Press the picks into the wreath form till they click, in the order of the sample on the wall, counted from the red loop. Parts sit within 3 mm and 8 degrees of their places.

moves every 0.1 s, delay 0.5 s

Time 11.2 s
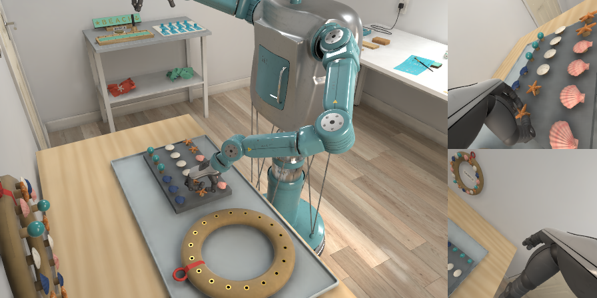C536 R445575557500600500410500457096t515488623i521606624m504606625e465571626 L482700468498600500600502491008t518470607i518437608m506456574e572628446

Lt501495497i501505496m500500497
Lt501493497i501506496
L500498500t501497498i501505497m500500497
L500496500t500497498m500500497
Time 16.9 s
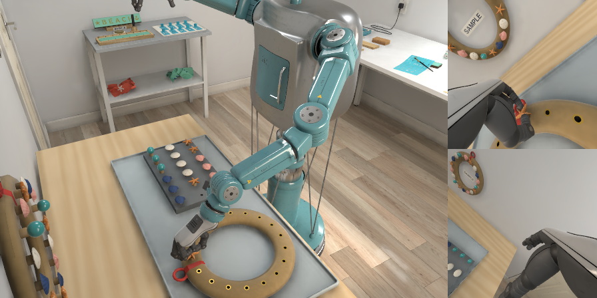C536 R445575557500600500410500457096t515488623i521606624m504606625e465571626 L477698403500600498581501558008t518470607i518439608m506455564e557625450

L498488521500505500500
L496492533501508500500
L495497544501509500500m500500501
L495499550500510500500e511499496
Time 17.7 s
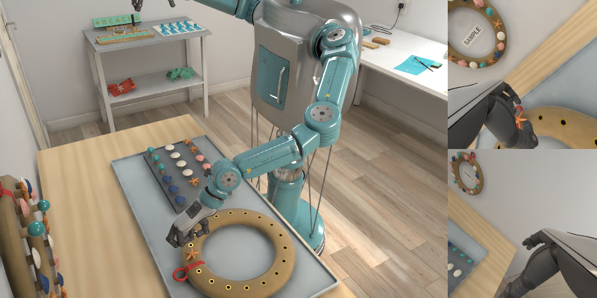C536 R445575557500600500410500457096t515488623i521606624m504606625e465571626 L476692414500600499586501551025t517481606i516425608m506457573e565623445

L494500552501511500500
L494500551500511500500
L494500552500511500500
L494500552501511500500e488505507
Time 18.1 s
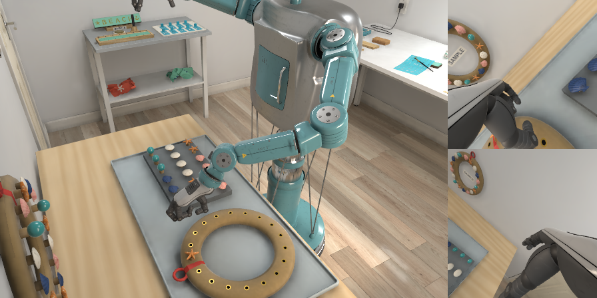C536 R445575557500600500410500457096t515488623i521606624m504606625e465571626 L474691437499600499593501536025t517481606i516425608m506457574e567624445

L495500552501511500500e486504508
L495500550500511500500e485506509
L495501546500510500500e485507510
L495501539501509500500
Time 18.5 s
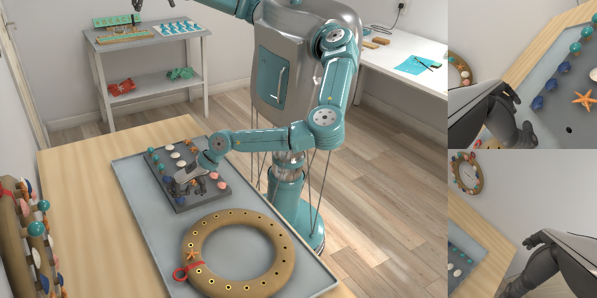C536 R445575557500600500410500457096t515488623i521606624m504606625e465571626 L472691459499600499598501520025t517481606i516425608m506457574e565627447

L497501529501507500500
L498503520500505500500
L499503510
hold
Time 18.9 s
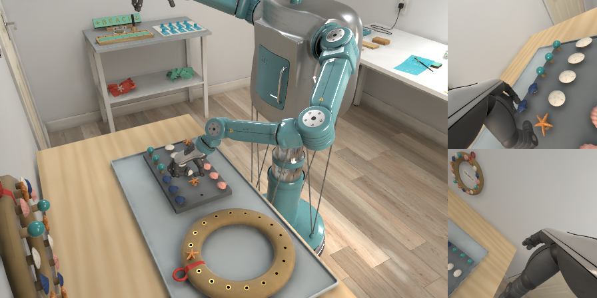C536 R445575557500600500410500457096t515488623i521606624m504606625e465571626 L470692481499600499600501504025t517481606i516425608m506457574e558629451

hold
hold
L500507500
L501514500
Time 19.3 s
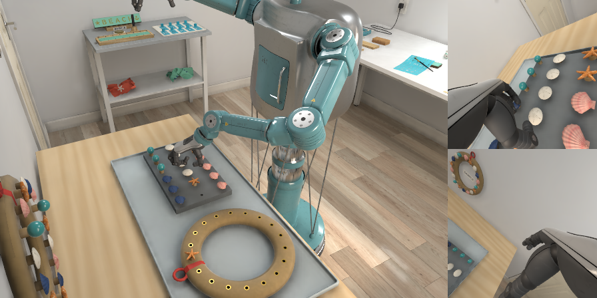C536 R445575557500600500410500457096t515488623i521606624m504606625e465571626 L469692493498600500600502494025t517481606i516425608m506457574e555631454

L501516500
L500515500
L500513500
L500508500
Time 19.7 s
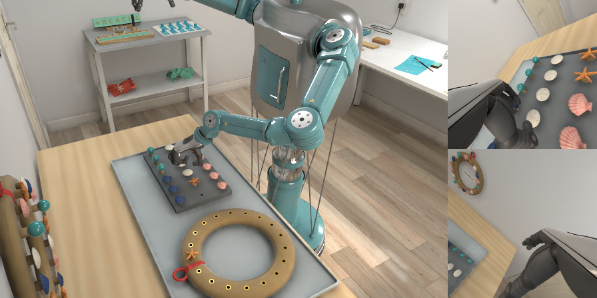C536 R445575557500600500410500457096t515488623i521606624m504606625e465571626 L469693493499600500600501495025t517481606i516425608m506457574e555632454

L500504500
hold
hold
hold
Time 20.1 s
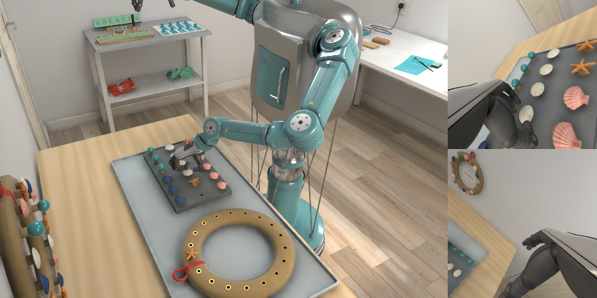C536 R445575557500600500410500457096t515488623i521606624m504606625e465571626 L469700493499600500600501494025t517481606i516425608m506457574e555635456

Lt500495500i500506500
Lt501489500i501511500
Lt501489500i501511500
Lt500494500i500502500
Lt499504499i500501498
Lt500503498i501503497m500500497
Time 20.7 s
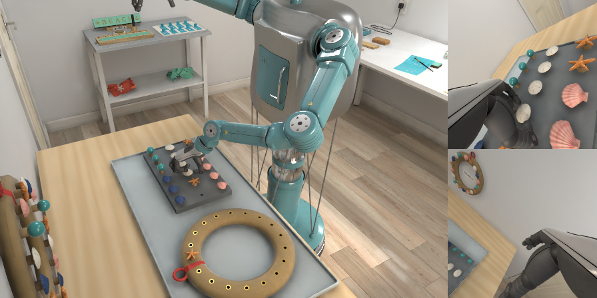C536 R445575557500600500410500457096t515488623i521606624m504606625e465571626 L469701493498600500600501494025t517481606i516425608m506457574e555635456

hold
Lt500498500i500504500m500500497
L500499500t500497500m500500497
L500497500m500500497
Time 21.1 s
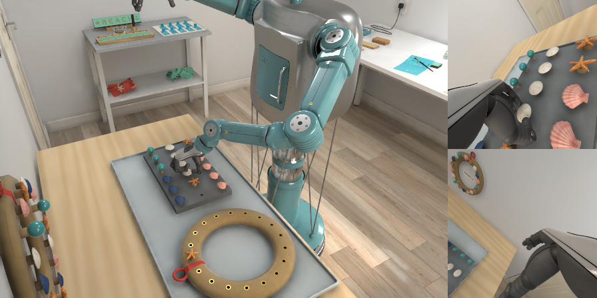C536 R445575557500600500410500457096t515488623i521606624m504606625e465571626 L469701493498600500600502494016t517474607i517431609m506457574e555635456

L500495500m500500497
L500491500m500500497
L500486500m500500497
L500482500
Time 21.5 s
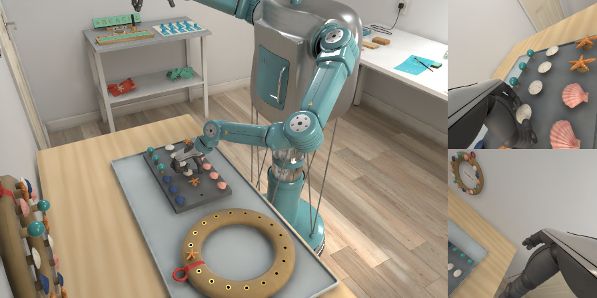C536 R445575557500600500410500457096t515488623i521606624m504606625e465571626 L469701493498600500600502494018t517477606i517433607m506457571e555635456

L500485500
Lm500499499
hold
hold
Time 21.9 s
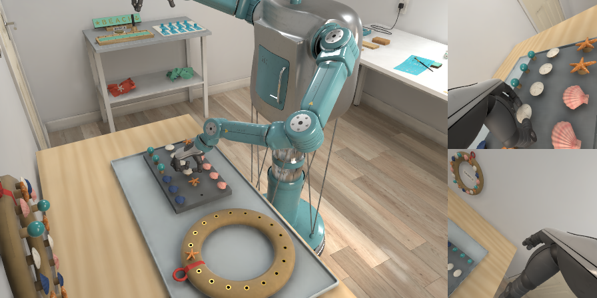C536 R445575557500600500410500457096t515488623i521606624m504606625e465571626 L469698493499600500600501495017t517477607i517432608m507457567e555634455

L500494494501499500500
L501488486501497500500e504490492
L502488474500495500500e509488489
L504492465500493500500e513490488
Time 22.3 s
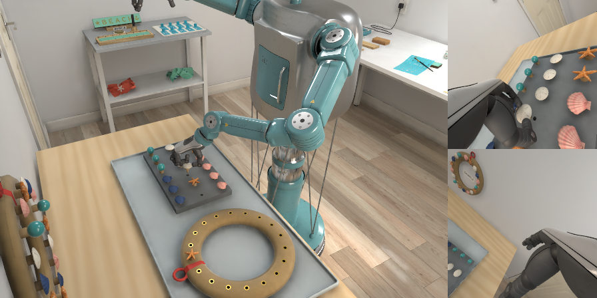C536 R445575557500600500410500457096t515488623i521606624m504606625e465571626 L469693493498600500600502494017t517476607i517432608m507456565e555632454

L504496456501492500500e516491488
L505499450501491500500e517491489
L506500448501491500500e516491490
L506500448501491501500e514492491
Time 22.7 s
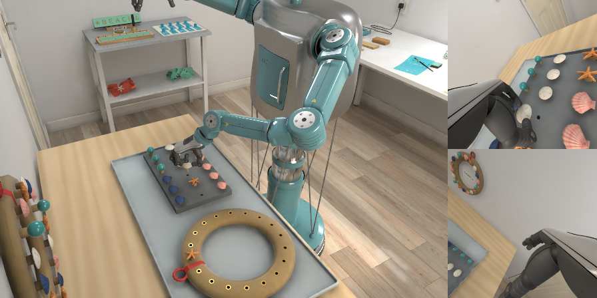C536 R445575557500600500410500457096t515488623i521606624m504606625e465571626 L469690489498600501600502497018t517476607i517432608m506456565e557629451

L505500447501490501500
L505500447501490500500
L506500448501491500500
L506500448501491500500
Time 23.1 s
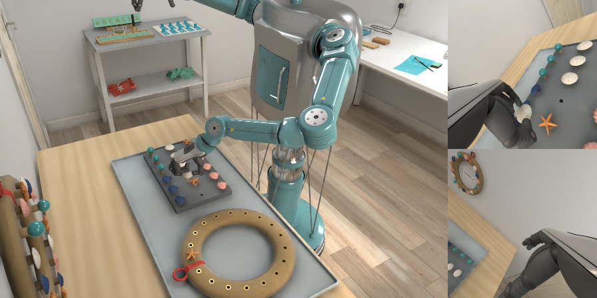C536 R445575557500600500410500457096t515488623i521606624m504606625e465571626 L471689469498600501599502510018t517476607i517432608m506456565e564625446

L505500448501491500500
L505500449500491500500
L505501454500491500500
L504503461500492500500
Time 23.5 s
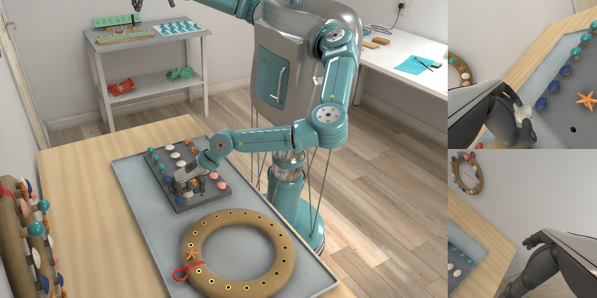C536 R445575557500600500410500457096t515488623i521606624m504606625e465571626 L473689446497600503597502524018t517476607i517432608m506456565e568622444

L503508473500495500500
L501511485500497500500
L501508493
hold
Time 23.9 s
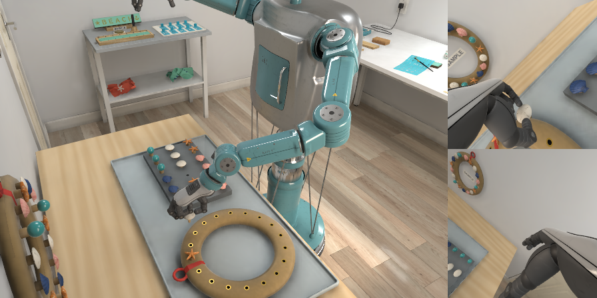C536 R445575557500600500410500457096t515488623i521606624m504606625e465571626 L475689422497600504592501538018t517476607i517432608m506456565e568622444

hold
hold
L500504500
L500508500
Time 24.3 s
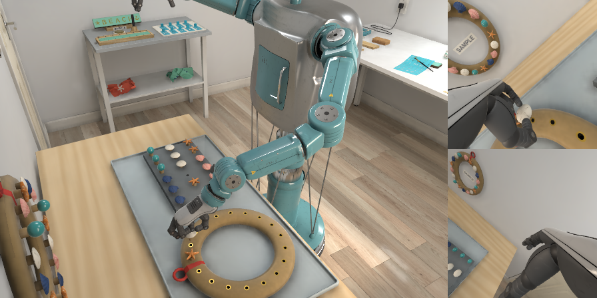C536 R445575557500600500410500457096t515488623i521606624m504606625e465571626 L476692414497600505590501543018t517476607i517432608m506456565e565623445

L499509501
L500509500
L500510500
L500511500
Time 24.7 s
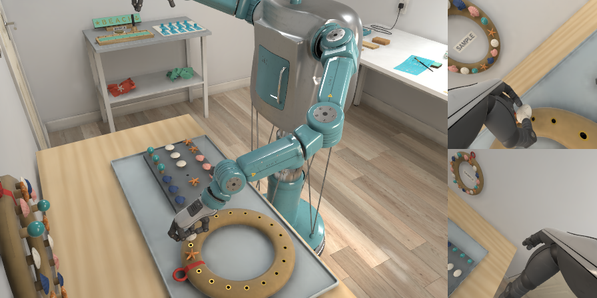C536 R445575557500600500410500457096t515488623i521606624m504606625e465571626 L476693414497600504590501543018t517476607i517432608m506456565e564623446

L501512500e496502503
L502512501
L503511501500500500500
hold
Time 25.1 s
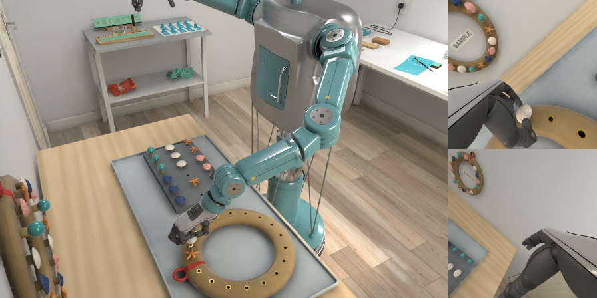C536 R445575557500600500410500457096t515488623i521606624m504606625e465571626 L476697414497600504590501543018t517476607i517432608m506456565e563625447

hold
hold
L501505501t500499500i500503500
L500501500t500499500i500501500
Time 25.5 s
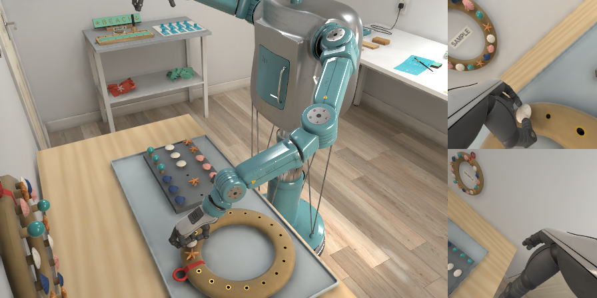C536 R446575558500600500410500457096t515488623i521606624m504606625e465571626 L476699414495600504590503544017t517476606i517432607m506456565e562626448

L499500500t500501500i500499500
Lt500502500
Lt500503500i500498500
L500499500t500503500i500497500
L500497500t499503500i499496500
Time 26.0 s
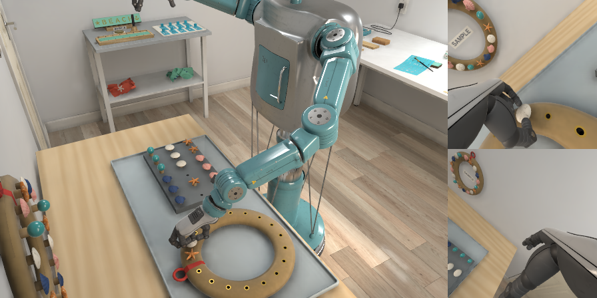C536 R445575557500600500410500457096t515488623i521606624m504606625e465571626 L476699414496600504590502544017t517476606i517432607m506456565e562626447

L500494500i499496500m500501505
L499489503500502500500m500500506
L498485507500504500500m500500506
L496486516500508500500m500500505
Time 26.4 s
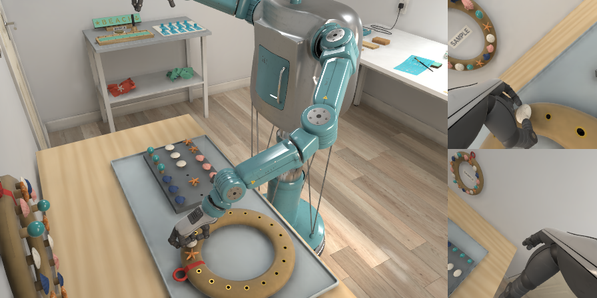C536 R445575557500600500410500457096t515488623i521606624m504606625e465571626 L476699414496600504590501543021t517479606i517430607m506456565e562626447

L493489526499512500500
L491494534498516500500
L490498540499517500500m500500501
L489500543499518499500
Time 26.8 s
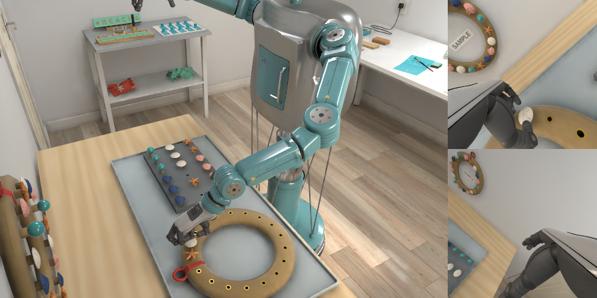C536 R445575557500600500410500457096t515488623i521606624m504606625e465571626 L476694415496600504591502541025t516481606i516426607m506456570e564624446

L488500543499518499500e492500503
L489500542499518500500e491500503
L489500541499518500500e490502505
L490500538499516500500e489503506
